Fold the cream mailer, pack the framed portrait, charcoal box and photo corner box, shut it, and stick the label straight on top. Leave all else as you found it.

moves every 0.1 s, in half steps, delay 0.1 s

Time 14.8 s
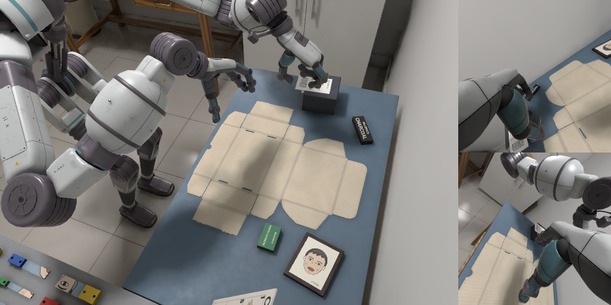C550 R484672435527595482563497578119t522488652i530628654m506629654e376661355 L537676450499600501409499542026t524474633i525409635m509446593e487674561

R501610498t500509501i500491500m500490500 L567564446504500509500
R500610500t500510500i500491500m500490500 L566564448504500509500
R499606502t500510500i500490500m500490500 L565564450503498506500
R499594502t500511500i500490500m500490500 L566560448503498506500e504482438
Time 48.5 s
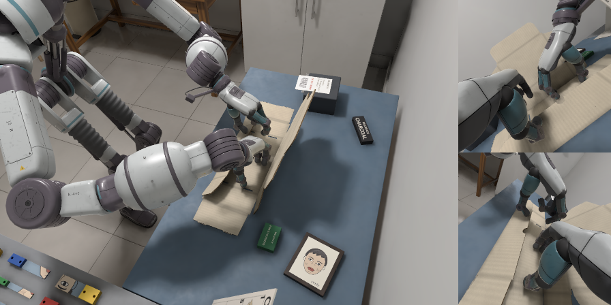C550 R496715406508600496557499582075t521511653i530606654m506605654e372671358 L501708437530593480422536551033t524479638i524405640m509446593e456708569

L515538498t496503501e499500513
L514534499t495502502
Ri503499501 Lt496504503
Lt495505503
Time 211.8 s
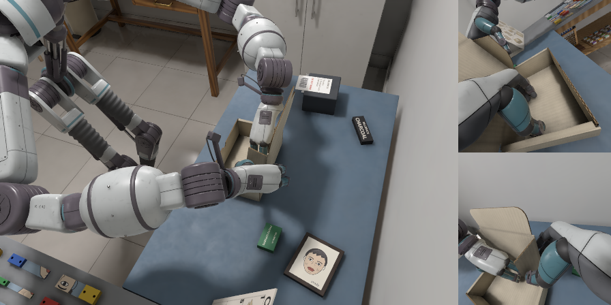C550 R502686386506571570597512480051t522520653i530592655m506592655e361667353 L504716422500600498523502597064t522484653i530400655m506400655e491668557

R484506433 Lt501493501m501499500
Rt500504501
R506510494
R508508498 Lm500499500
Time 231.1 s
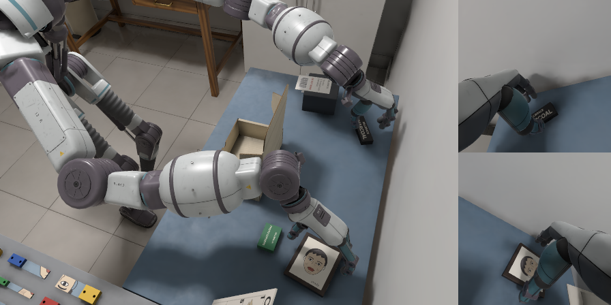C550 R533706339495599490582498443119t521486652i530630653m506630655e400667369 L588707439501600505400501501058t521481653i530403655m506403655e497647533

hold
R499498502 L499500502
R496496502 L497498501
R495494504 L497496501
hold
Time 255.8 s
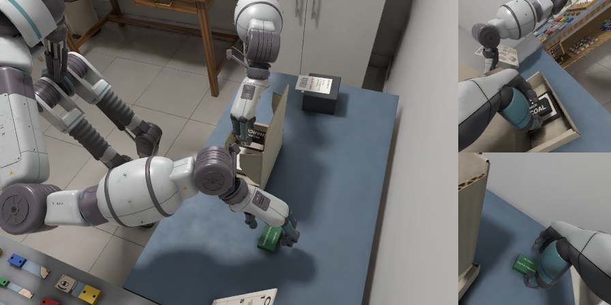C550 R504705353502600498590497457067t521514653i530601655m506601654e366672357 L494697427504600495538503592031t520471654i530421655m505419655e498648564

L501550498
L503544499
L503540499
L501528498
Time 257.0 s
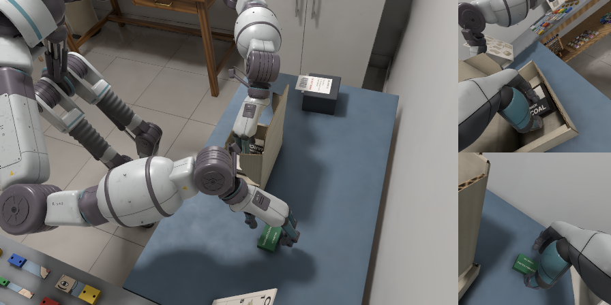C550 R504705353502600498590497457067t521514653i530601655m506601654e366672357 L494711426505600496538502592035t520474654i530419656m505417655e496655563

Lt501507499i500488499m500491500
Lt501507500i500488500m500490500
Lt501504500i500492500m500493500
Lt500501500
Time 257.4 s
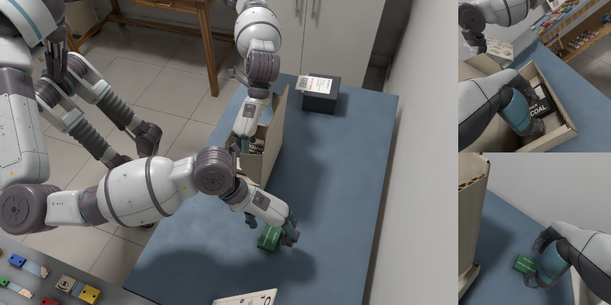C550 R504705353502600498590497457067t521514653i530601655m506601654e366672357 L494711426505600496538502592053t521481653i530407655m505408655e496655563

Lt500498500
L500482500
L500450500e509472501
L495422501e512458503
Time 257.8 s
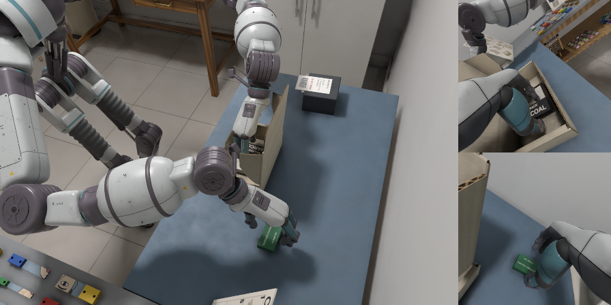C550 R504705353502600498590497457067t521514653i530601655m506601654e366672357 L494711426505600496538502592057t521481653i530403655m505404655e496655563

L484412507e513454505
L470418524t500496500i500504500m500504500
L455426545t500495500i500505500m500505500
L455446569502494501500t500495500i500505500m500505500
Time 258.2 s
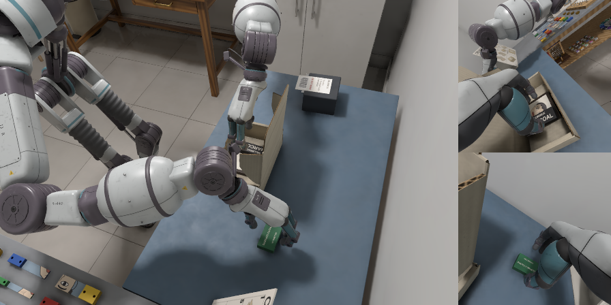C550 R504705353502600498590497457067t521514653i530601655m506601654e366672357 L491694427505600495539502592055t521480653i530404655m505405655e499646565

L471470580501486503500t500496500i500506500m500505500
L489488586501474503500t500496500i500505500m500505500
L500500586501466503500t500496500e481488598
L506502585501462503500t500499500i500502500m500501500e477484598
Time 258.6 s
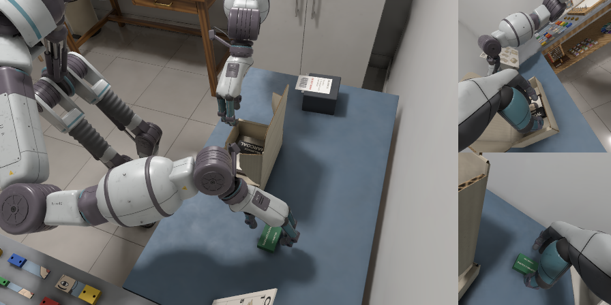C550 R504705353502600498590497457067t521514653i530601655m506601654e365672357 L485686442505600496530502596042t522474653i530412655m505412655e497643580

L507504586502462504500t500495499i500504499m500502499
L509500587502462504500t499500500i500501500m501500500
L507502586502462504500t500499500i500499500
L507502586501460503500m500499500
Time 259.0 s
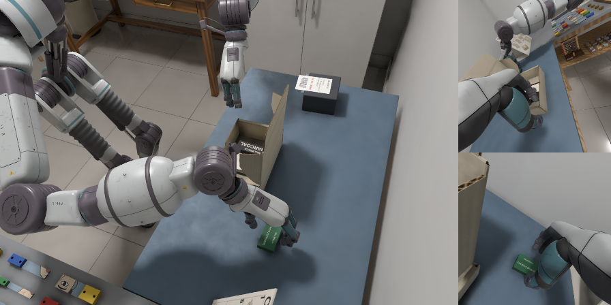C550 R504705353502600498590497457067t521514653i530601655m506601654e366672357 L486687460504600498503502600035t522470653i530415654m506414654e491641600

L507504586501460503500
L509504587501462503500
L508502584501462503500e454478582
L507502567502470501500
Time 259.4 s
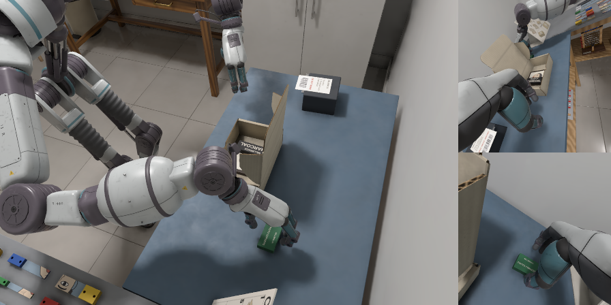C550 R504705353502600498590497457067t521514653i530601655m506601654e366672357 L488687478502600499475502597037t521471653i530413655m506413654e482639618

L503500534502484501500
hold
hold
hold
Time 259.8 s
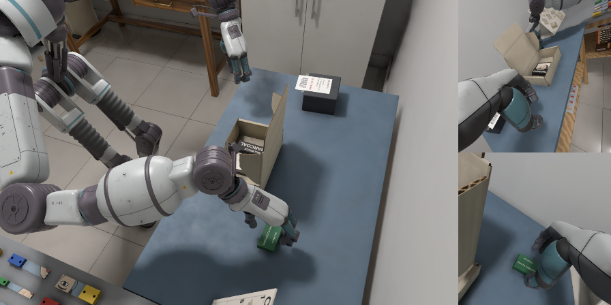C550 R504705353502600498590497457067t521514653i530601655m506601654e366672357 L488687487501600499462501592037t522471653i530413655m506413654e477636626

R501524503
R501548505
R501558505
R502542501
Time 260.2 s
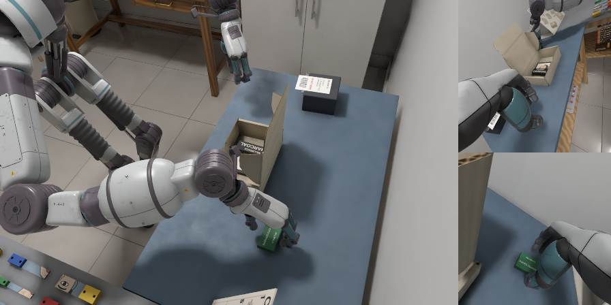C550 R504710353502600498590497458067t521514653i530601655m506601654e365674358 L488687486501600500462501593037t522471653i530413655m506413654e478636626

R500522500
hold
hold
R500500500t500502500i500498500m500499500
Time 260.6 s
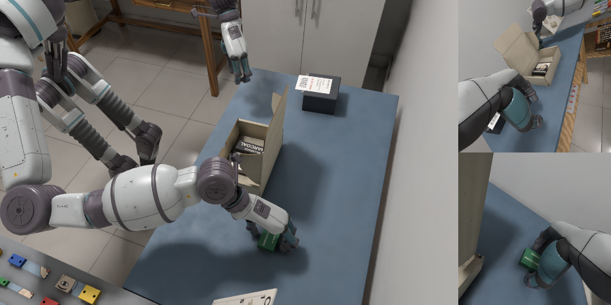C550 R505715353502600498590497457067t521514653i530601655m506601654e365676359 L488687486501600500462501593037t522471653i530413655m506413654e478636626

Rt500505500i500495500m500495500
Rt500505500i500495500
Rt500505500i500495500m500495500
Rt500504500i500495500m500495500
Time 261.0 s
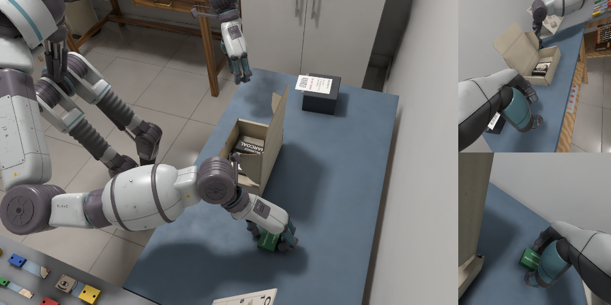C550 R505715353502600498590497457058t522519653i530597655m506597654e365676359 L488687486501600500462501593037t522471653i530413655m506413654e478636626

Rt500504500i500495500m500495500
Rt500504500i500495500m500495500
Rt500504500i500495500m500495500
Rt500504500i500495500m500495500
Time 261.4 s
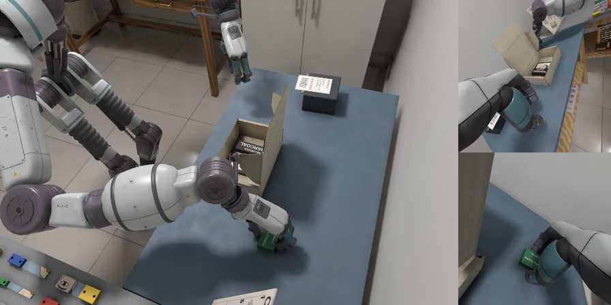C550 R505715353502600498590497457047t522523653i530590655m506591654e365676359 L488687486501600500462501593037t522471653i530413655m506413654e478636626

Rt500504500i500495500m500495500
Rt500499500i500499500m500499500
Rt500504499i500498499
Rt500509498i500496499m500499499
Rt500513498i500493499m500497499
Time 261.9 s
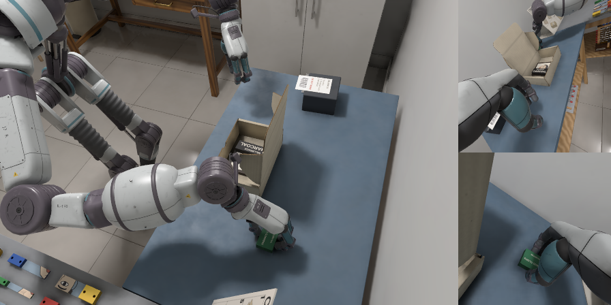C550 R505715353502600498590497457042t522525653i530587654m506588654e365676359 L488687486501600500462501593037t522471653i530413655m506413654e478636626

hold
Ri500492498m500495499
Rt501511498
hold
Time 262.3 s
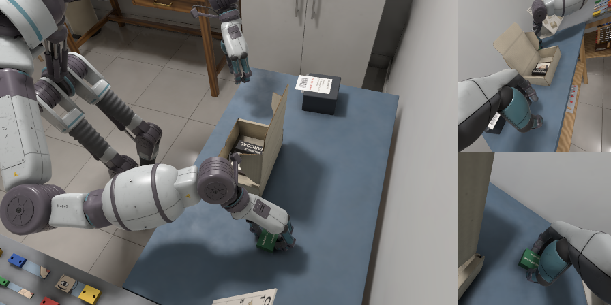C550 R505715353502600498590497457040t521526653i530586654m506587654e365676359 L488687486501600500462501593037t522471653i530413655m506413654e478636626

hold
hold
R500454500
R497408501
R489380503e505454475
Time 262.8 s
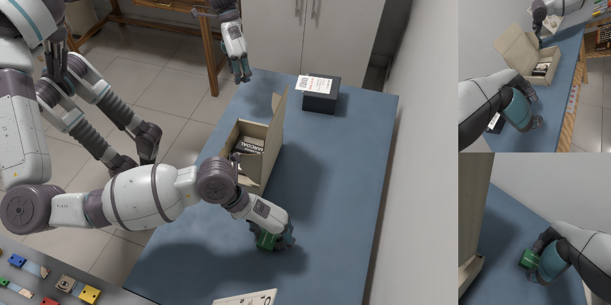C550 R504713353502600498590497457040t521526653i530586654m506587654e365675359 L488688486501600500462501593037t522471653i530413655m506413654e478636626

R477396512499496502500
R465426512499482502500
R458460517500468500500
R445486519500462500500
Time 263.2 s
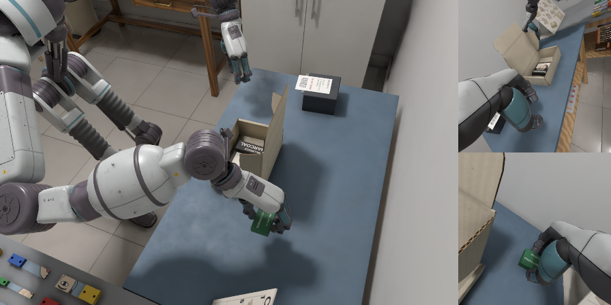C550 R500692355502600497592497462040t521526653i530586654m506587654e364667354 L488687486501600500462501593037t522471653i530413655m506413654e478636626

R437496523500460500500
R434500526500460500500
R433500528500460500500
R433500528500460500500
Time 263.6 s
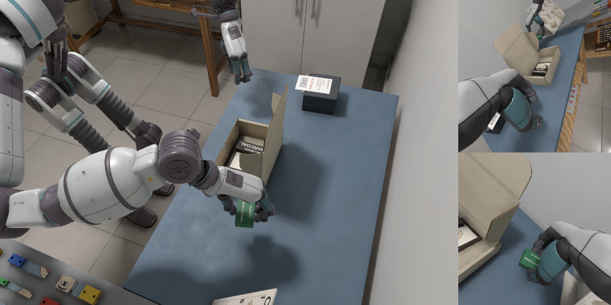C550 R489690359504600496599496488040t521526653i530586654m506587654e350663350 L488687486501600500462501593037t522471653i530413655m506413654e478636626

R433502528500460500500
R435502527500460500500
R439502529500460500500
R446502533502460501500e455468490
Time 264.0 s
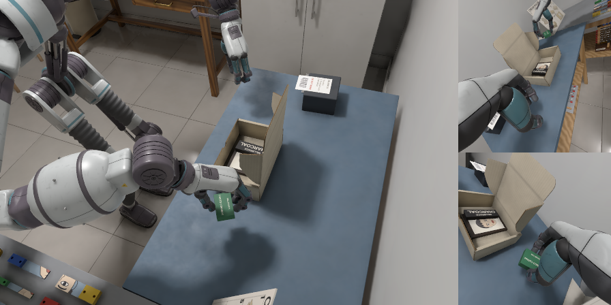C550 R475690365505600495599495516040t521526653i530586654m506587654e336658347 L488687486501600500462501593037t522471653i530413655m506413654e478636626

R453502537502460501500
R461500542500460500500
R470502547500460500500
R481502552499460502500
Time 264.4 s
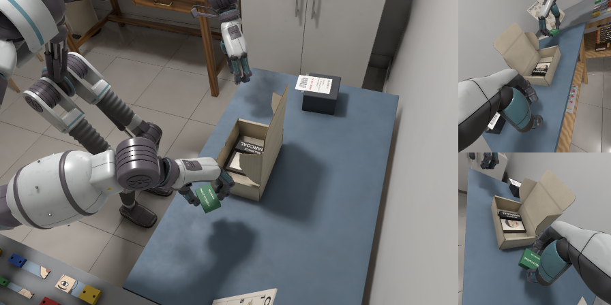C550 R465690372507600496591496542040t521526653i530586654m506587654e329653345 L488687486501600500462501593037t522471653i530413655m506413654e478636626

R490502557499460502500
R498500562500460500500
R503500565500460500500t502512498
R510502569500460500500
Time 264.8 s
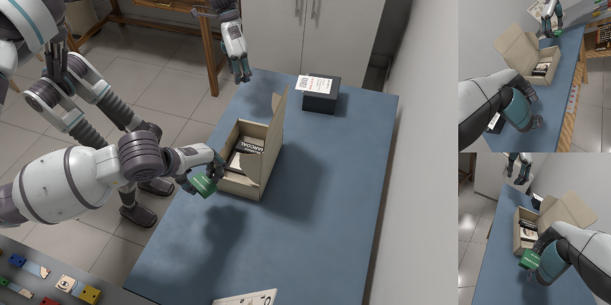C550 R463690384508600497575496566040t521526653i530586654m506587654e332655346 L488687486501600500462501593037t522471653i530413655m506413654e478636626

R515500569499462502500
R519502567499462502500
R521502563499462502500
R528504558500468500500
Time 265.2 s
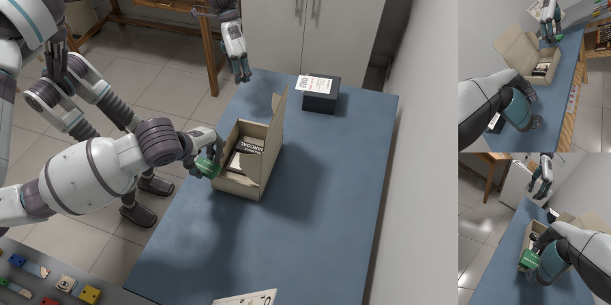C550 R465691397509600498555497584040t522526653i530586654m506587654e343661348 L488687486501600500462501593037t522471653i530413655m506413654e478636626

R541506552500476500500
R554510539500486500500
R564512529
R569514520e567512521
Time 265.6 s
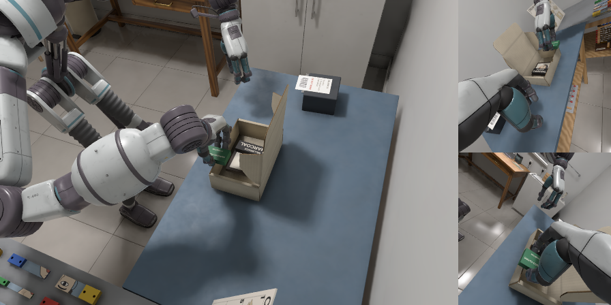C550 R473692408509600499539498592040t522526653i530586654m506587654e358667352 L488687486501600500462501593037t522471653i530413655m506413654e478636626

R564514517
R541508510
R516504505
hold
